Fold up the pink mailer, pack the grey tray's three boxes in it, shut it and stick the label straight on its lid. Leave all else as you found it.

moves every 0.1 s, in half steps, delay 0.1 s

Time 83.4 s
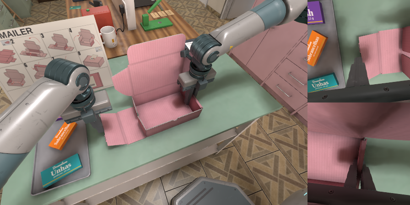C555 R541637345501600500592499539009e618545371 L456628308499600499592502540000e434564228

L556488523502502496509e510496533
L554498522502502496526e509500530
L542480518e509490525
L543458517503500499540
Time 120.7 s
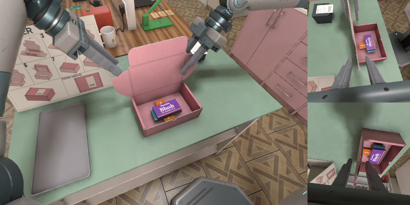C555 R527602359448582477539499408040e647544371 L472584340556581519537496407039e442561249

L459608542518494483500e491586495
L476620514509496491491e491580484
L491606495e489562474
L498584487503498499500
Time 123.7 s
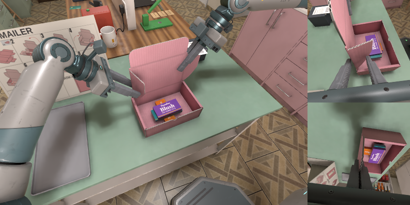C555 R527602358447582477539500408002e648544371 L488608339561575526539500408025e438580239

R503490499500502500516 L514498524501500498490
R511478501 L506498515501500498483
R521462507500500500524 L502498505500500500485
R540438515
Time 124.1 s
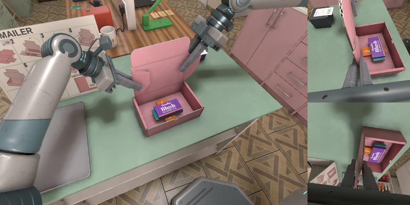C555 R528600359447582478539500408035e649543371 L489608342562574526539500408006e439580243

R556416523
R566410542501500498500
R564424558503500495494
R550478572505500491500e514498496
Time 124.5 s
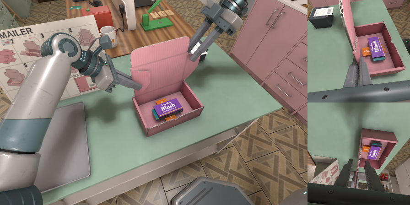C555 R537587365447582478539501408030e657540369 L489608342562575525539500408006e439580243

R533538574504500488494e495514504
R516590563504500488500e487532511
R508612543e485542515
R505606525503500495500
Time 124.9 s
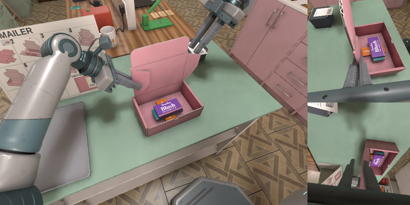C555 R541596376452585479539500408024e656544370 L489608342562574525538500408006e439580243

R504584514 L501498498
R503552506504500497500
hold
hold
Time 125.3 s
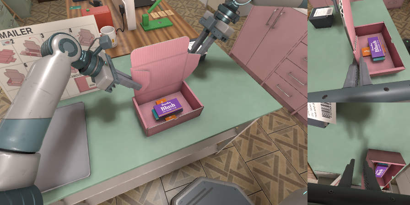C555 R541607378454586480539500408024e656548371 L489608342562575525538500408005e439580243

hold
hold
R508496489
R517496477500498500504
R520496468
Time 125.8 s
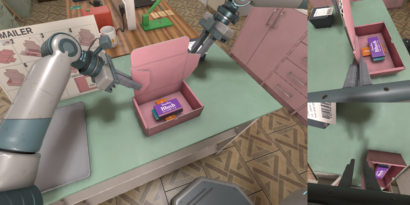C555 R542608377454587481539501408024e657548371 L489608342562574525538500408005e439580243

R518496462498496499510
R508498459
R500498457498498499513
R490498456
